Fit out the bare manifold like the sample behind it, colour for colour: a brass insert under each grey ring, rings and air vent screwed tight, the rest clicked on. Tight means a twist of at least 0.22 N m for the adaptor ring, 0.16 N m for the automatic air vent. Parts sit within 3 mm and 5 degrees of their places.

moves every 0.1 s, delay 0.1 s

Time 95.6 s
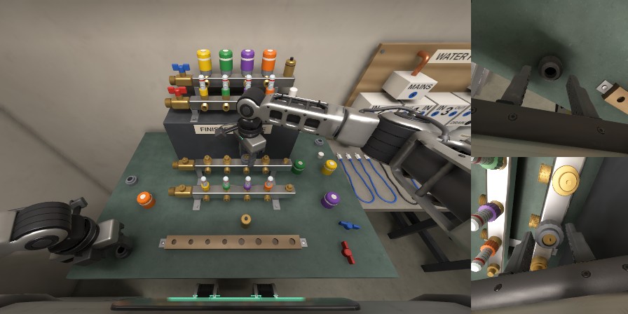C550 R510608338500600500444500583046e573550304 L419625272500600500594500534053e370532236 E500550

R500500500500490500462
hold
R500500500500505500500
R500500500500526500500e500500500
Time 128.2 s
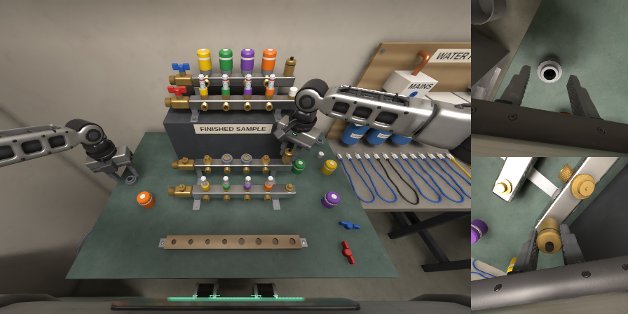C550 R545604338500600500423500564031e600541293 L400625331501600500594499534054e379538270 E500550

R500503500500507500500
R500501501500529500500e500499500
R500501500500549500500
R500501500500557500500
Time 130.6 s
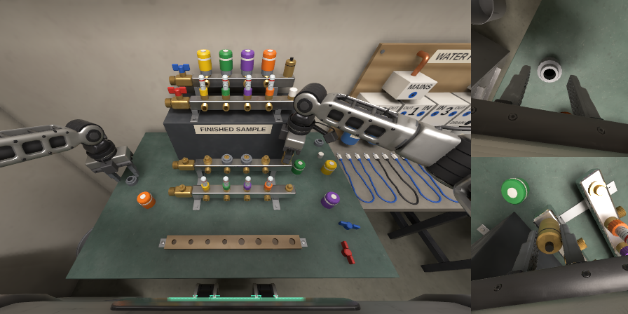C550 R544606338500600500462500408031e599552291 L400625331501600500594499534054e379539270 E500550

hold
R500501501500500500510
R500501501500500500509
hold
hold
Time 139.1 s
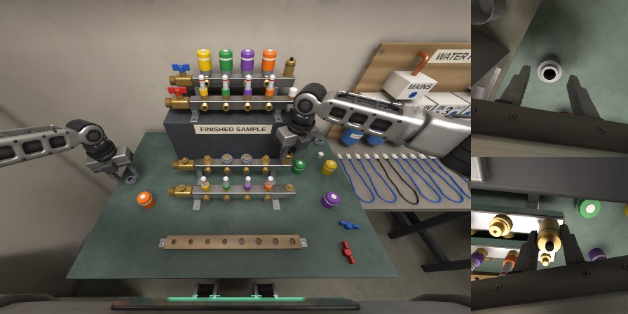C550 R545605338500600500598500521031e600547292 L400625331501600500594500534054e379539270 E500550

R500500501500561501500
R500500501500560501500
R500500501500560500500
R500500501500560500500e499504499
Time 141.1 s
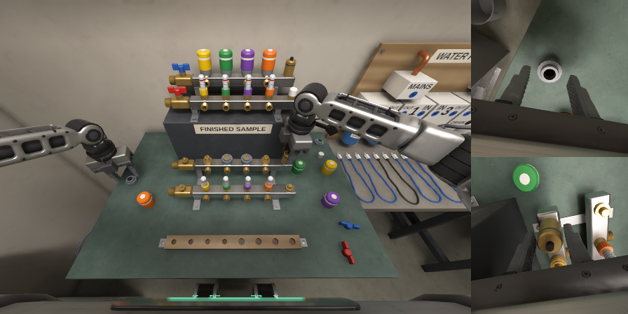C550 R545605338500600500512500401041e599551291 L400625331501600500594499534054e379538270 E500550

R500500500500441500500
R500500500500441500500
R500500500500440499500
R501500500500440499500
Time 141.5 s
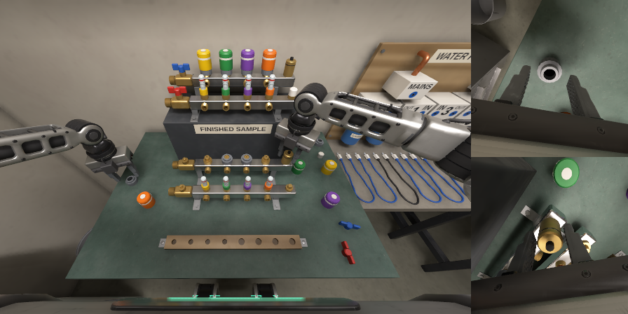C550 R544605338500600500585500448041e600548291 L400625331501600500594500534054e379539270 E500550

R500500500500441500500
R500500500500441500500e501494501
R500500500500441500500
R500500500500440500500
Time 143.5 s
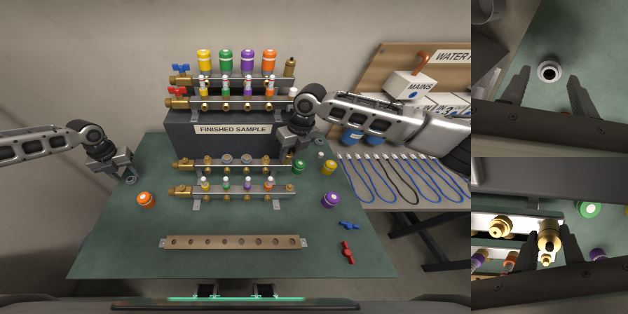C550 R545606338500600500598500520031e600546292 L400625331501600500594499534054e379539270 E500550

R500500500500560500500e500503499
R500500500500560500500
R500500500500559500500
R499500500500559500500
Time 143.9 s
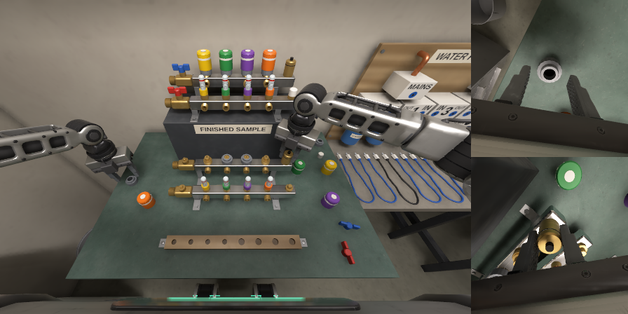C550 R545606338500600500577500436031e600548292 L400625331501600500594500534054e379539270 E500550

R499500500500559500500e499503500
R499500500500560500500
R499500500500560500500
R499500501500552500500
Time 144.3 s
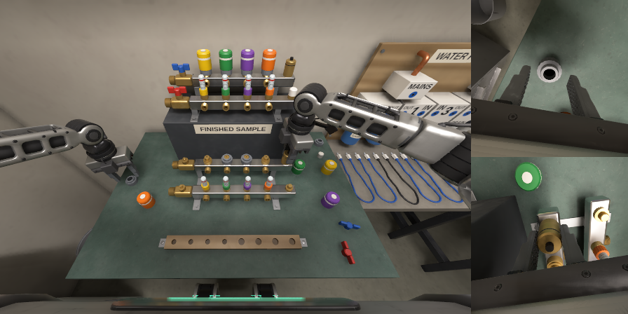C550 R545606338500600500498500400031e599550291 L400625331501600500594500534054e379539270 E500550

R499500501500529500500
R499500501500509500500
hold
hold
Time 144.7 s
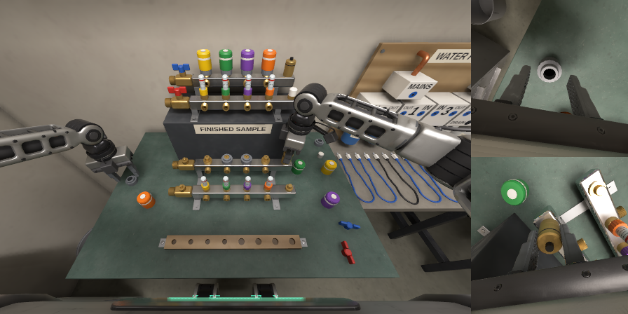C550 R545606338500600500461500408031e599553291 L400625331501600500594500534054e379539270 E500550

R499500501500500500510
hold
hold
hold
R501500500500493500500
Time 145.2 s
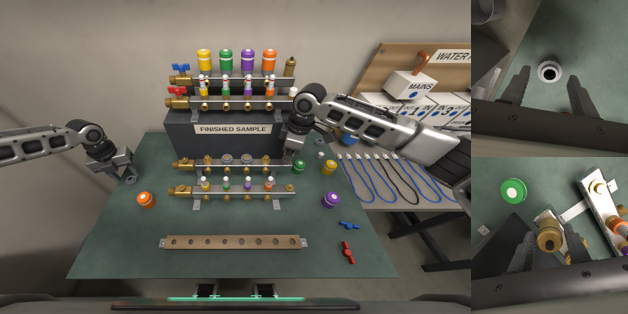C550 R544606338500600500461500408041e599553291 L400625331501600500594499534054e379539270 E500550

R501500500500472500500
R500500500500453500500e502493501
R500500500500446500500
R500500500500445500500
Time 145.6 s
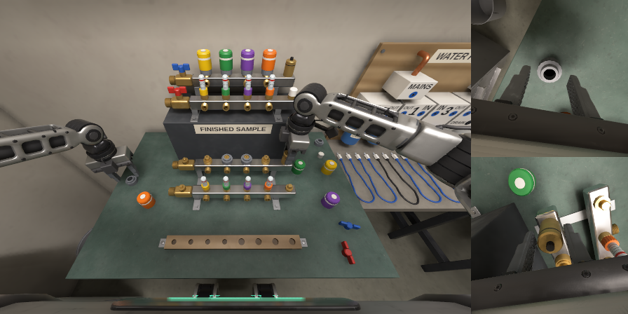C550 R545606338500600500499500400041e599551291 L400625331501600500594500534054e379539270 E500550

R500500500500445500500
R500500500500444500500e502493501
R500500500500444500500
R500500500500445500500
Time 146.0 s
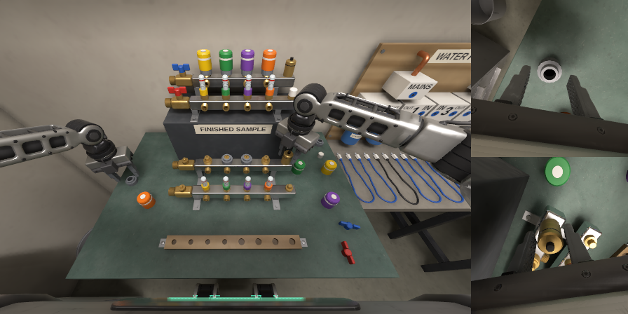C550 R545606338500600500573500432041e600549291 L400625331501600500594500534054e379539270 E500550

R500500499500445500500
R500500500500445500500
R500500500500445500500e500494502
R500500500500445500500
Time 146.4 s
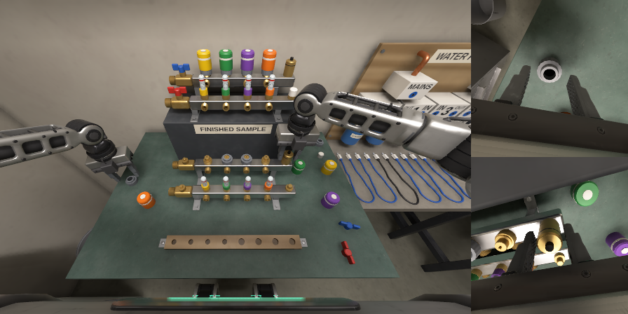C550 R545606338500600500600500509041e600547292 L400625331501600500594500534054e379539270 E500550

R500500500500445500500
R500500500500444500500
R500500500500444500500e500493502
R500500500500445500500
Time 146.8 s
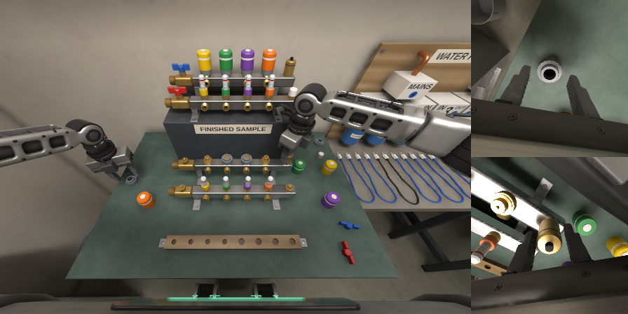C550 R544606338500600500560500580041e600545292 L400625331501600500594500534054e379539270 E500550

R500500500500445500500
R500500500500452500460
R500500500500473500500
R500500501501491500500
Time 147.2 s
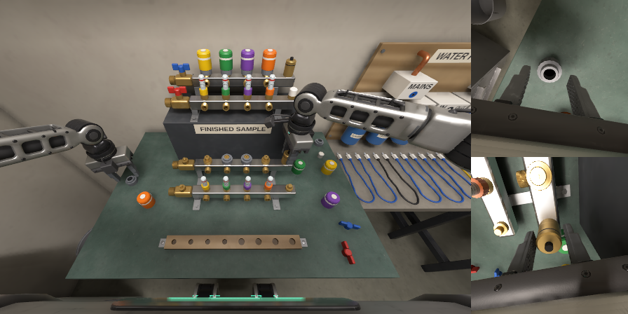C550 R544606338500600499485501599031e600543293 L400625331501600500594500534054e379538270 E500550

hold
R500500501500507500500
R500500501500528500500
R500500501500548500500e500501500
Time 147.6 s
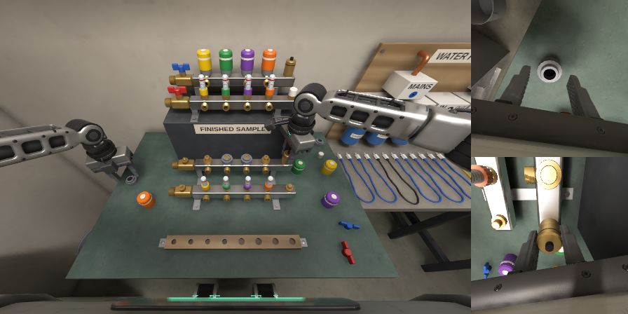C550 R545606338500600499481501598031e600543293 L400625331501600500594499534054e379538270 E500550

R500500501500556500500
R500500501500557500500
R500500501500557500500
R500500501500556500500e499502500
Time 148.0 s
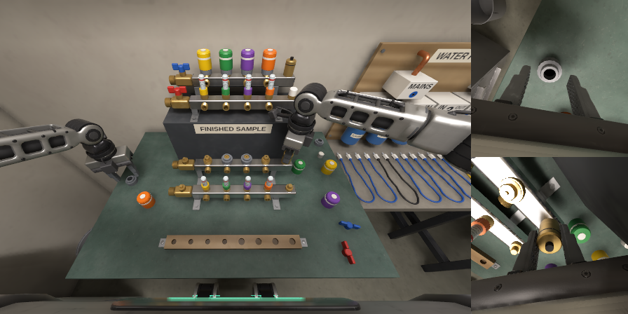C550 R545605338500600500554500584031e600545292 L400625331501600500594500534054e379538270 E500550

R500500501500557500500
R500500500500557500500
R500500500500557500500
R500500500500556500500
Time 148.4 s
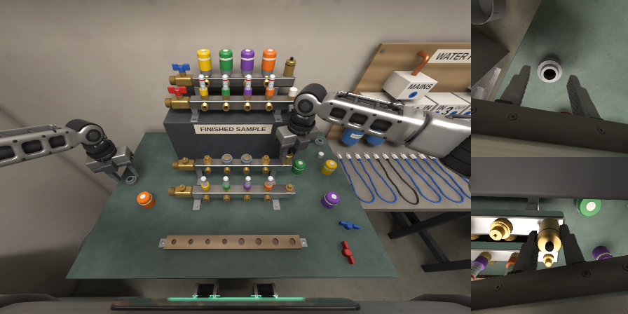C550 R545606338500600500599500515031e600547292 L400625331501600500594499534054e379539270 E500550

R500500500500556500500e499503500
R500500501500556500500
R500500501500556500500
R500500500500556500500
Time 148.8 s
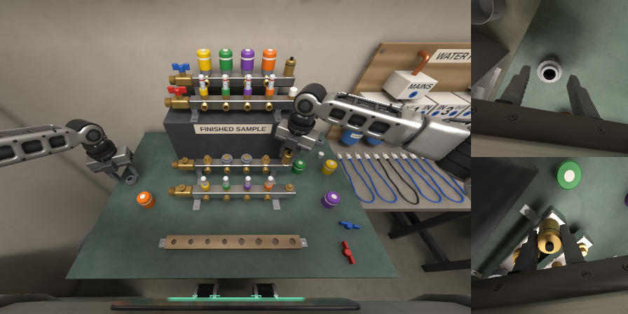C550 R545606338500600500577500436031e600548292 L400625331501600500594500534054e379538270 E500550

R500500500500556500500e499504499
R500500501500549500500
R500500501500528500500
R500500501500510500500
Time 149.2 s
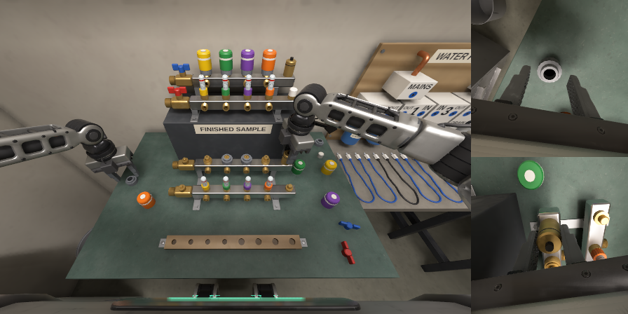C550 R545606338500600500508500400031e599551291 L400625331501600500594499534054e379539270 E500550

hold
hold
R499500501500501501500 L501508500
R499500501500500501500 L501515499500500501500
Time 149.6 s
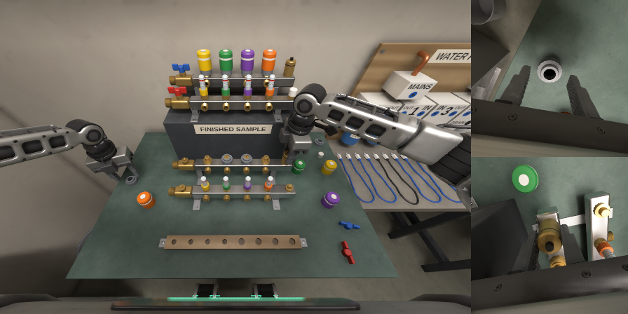C550 R545606338500600500501500400031e599551291 L400625331501600500594499534054e379539270 E500550

L501516499
L500512500
L500508500
R499500501500500500510 L500504500500500500460
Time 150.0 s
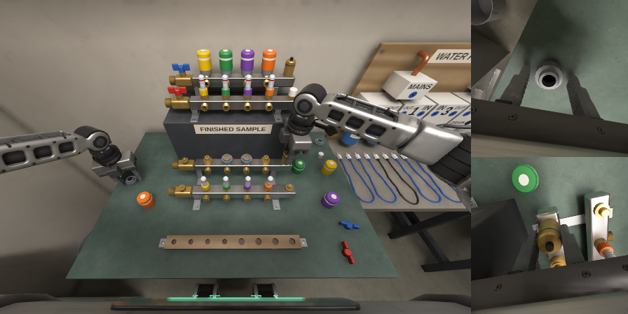C550 R545606338500600500501500400031e599551291 L400631331500600500594500534054e380541272 E500550

L500501500500500500460
R500500500 L500500500500500500460
L500500500500500500490
R500498500 L500498500500499500490
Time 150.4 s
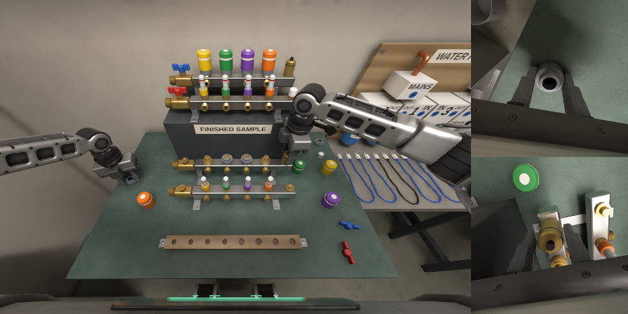C550 R545606338500600500501500400041e599551291 L400632331500600500594500534037e381541272 E500550

R500488500 L504490500500496500490
R500477500500499500500 L511480501500493500500
R502475500500494500500 L524472502500486500500
R505481500500487500504 L536468504500480500500
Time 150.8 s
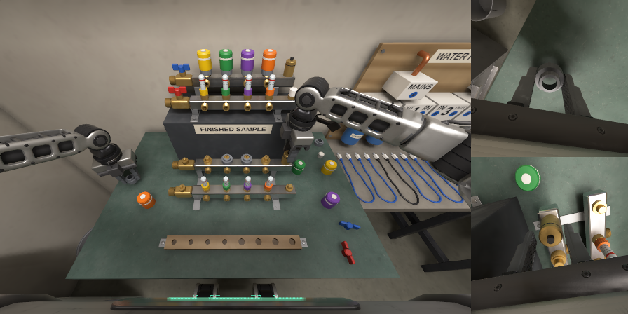C550 R545601338500600500501500400041e599549291 L403628331500600500592500539037e380540271 E500550

R515492502500474500500 L545467505500477500500
R526503503500463500507e515493490 L551469505500475500500e511491519
R535512504500456500500e518494486 L553471504500475500500e515491523
R540516505500453500503 L554473504500475499500e518493525
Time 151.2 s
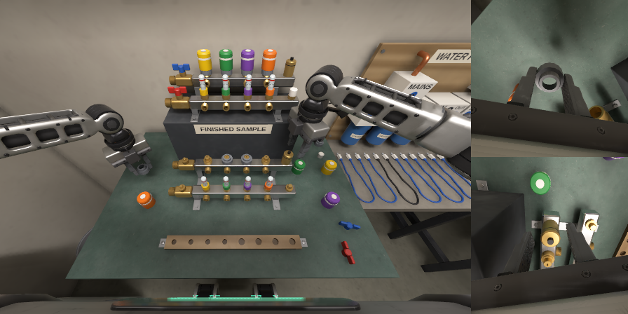C550 R551596339500600500537500407048e603546289 L421614333499600500574500567037e383536276 E500550

R542520505500452500500 L555476505500474499500
R544522505500451500500 L556478506500474500500
R545523505500451500500 L557480506500474500500
R545523506500452500505 L557483505500473499500
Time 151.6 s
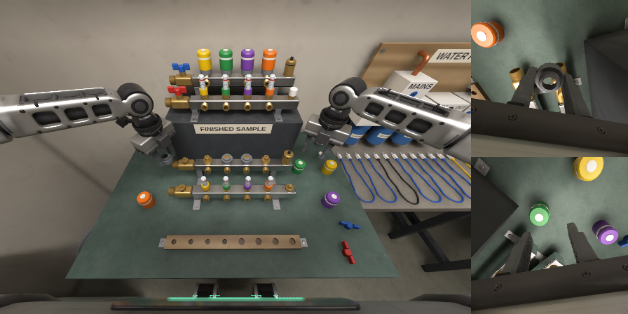C550 R569605341500600500589500455051e611546282 L445603335499600500544500590037e393534288 E500550

R542523505500454499500 L555489505500473499500e537497527
R538521505500457499500 L550495505500475500500e538498524
R529516504500466500500 L538503504500480500500e530502517
R519510502500476500500e502500498 L524509503501487500500
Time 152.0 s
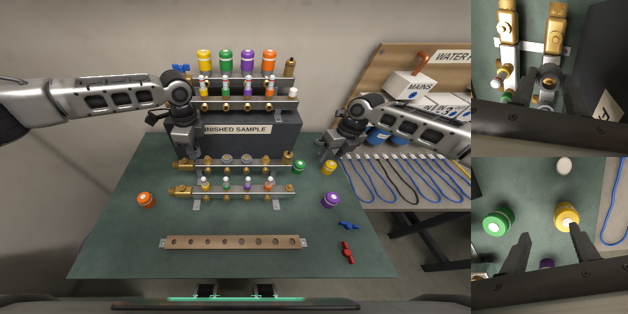C550 R588615343500600500598500521056e614547278 L469598337499600500506500600037e408533300 E500550

R509504501501487499500 L511507502501494499500
L503503500500498499500
L500501500
hold
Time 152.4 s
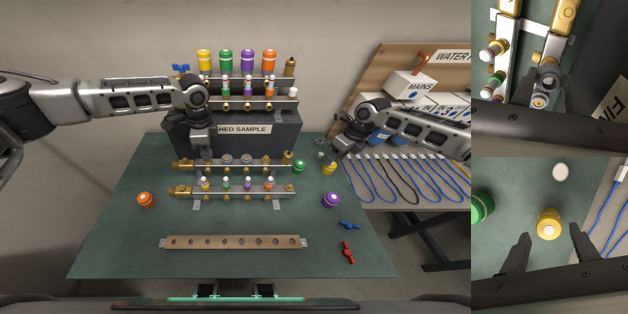C550 R593617344500600500590500543056e614546277 L476600338500600500493500600037e414534303 E500550

R500500500 L500500500500499500500
L499503500500495500500
L499507500500491500500
L499511500500490500500
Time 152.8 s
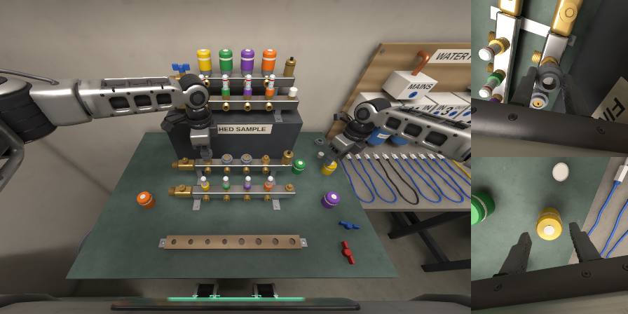C550 R593617344500600500590500543056e615546277 L476601338500600500490500599037e414535303 E500550

L500513500500490500500
L500512500500494500500
L500509500
L500506500
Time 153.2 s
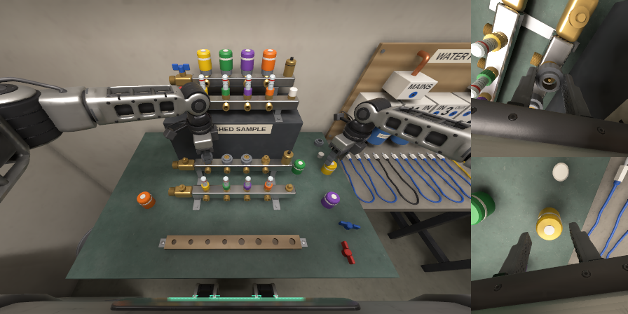C550 R593617344500600500591500542056e615546277 L476606338500600500477500597037e414537303 E500550

L500504500500504500500
L500501501501523500500
L500501500501544500500
L500501500500555500500e501496501
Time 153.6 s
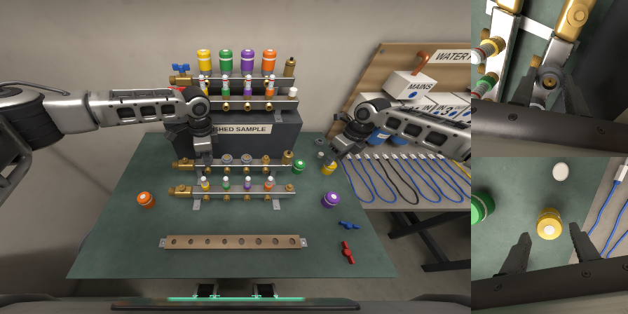C550 R593617344500600500591500542056e615546277 L476607338500600500491500600037e414538303 E500550

L500501500500557500500
L500501501500557500500
L500501501500557500500e501496501
L500501501500556500500
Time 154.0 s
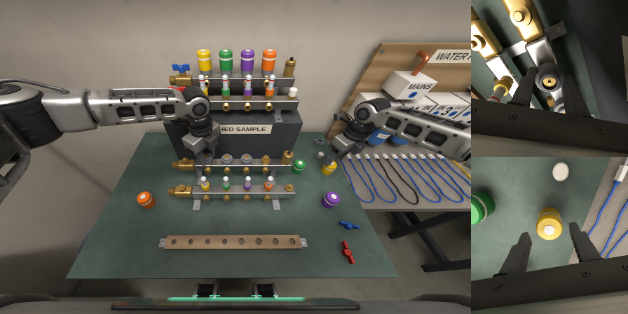C550 R593617344500600500591500542056e614546277 L476607338500600500568500574037e415537303 E500550

L500501501500556500500
L500501501500556500500
L500501501500556500500e501496501
L500501501500557500500
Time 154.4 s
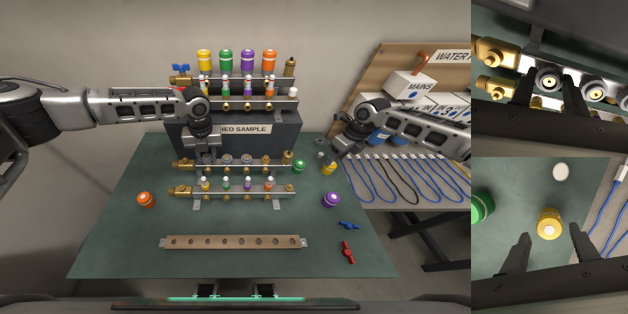C550 R593617344500600500591500542056e615546277 L476607338500600500600500498037e415536303 E500550

L500501501500557500500
L500501501500556500500
L500501501500556500500e502499501
L500501501500556500500
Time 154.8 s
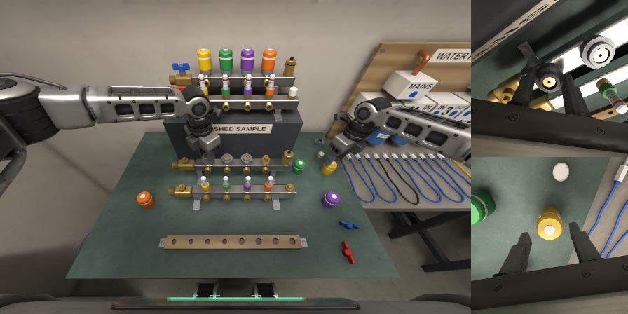C550 R593617344500600500591500542056e615546277 L476607338500600500564500423037e415535303 E500550

L500501501500556500500
L500501501500556500500e500497500
L500501501500557500500
L500501501500557500500
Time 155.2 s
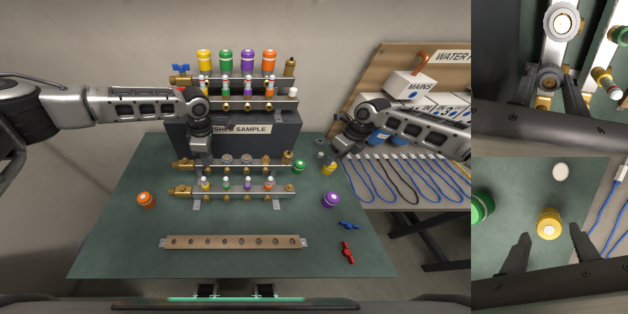C550 R593618344500600500591500542056e614546277 L476608338500600500485500401037e415535303 E500550

L500501501500552500500e501497501
L500501501500532500500
L500501500500512500500
hold
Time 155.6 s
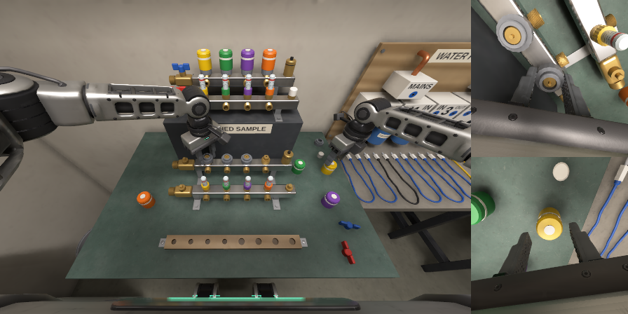C550 R593617344500600500591500543056e614546277 L476607338500600500425500434037e415533303 E500550

hold
L500501500500499500510
hold
hold
